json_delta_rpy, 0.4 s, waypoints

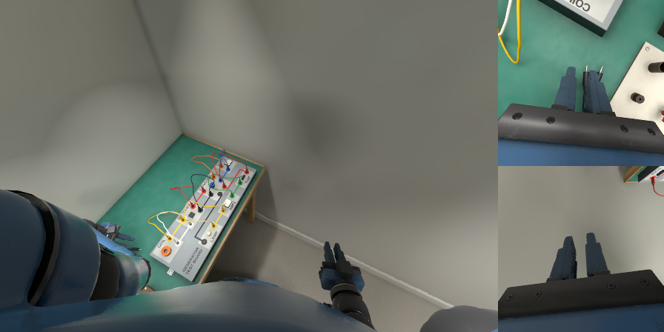R 284 -215 274, 87 0 -49, 0 100 0, 18. L 233 527 70, 7 -45 -89, -100 -3 -7, 18. Base. Camera 101 12 919, 57 9 -82, 16 -99 0

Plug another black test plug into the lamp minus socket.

{"right": {"position": {"x": -0.2, "y": -0.8, "z": -0.1}, "rotation": {"roll": 0.0, "pitch": 0.0, "yaw": -0.1}}, "left": {"position": {"x": -10.9, "y": 25.3, "z": -25.8}, "rotation": {"roll": -6.0, "pitch": 3.5, "yaw": 2.2}}, "base": {"forward": 0.1, "left": 0.0, "turn_left": 0.0}}
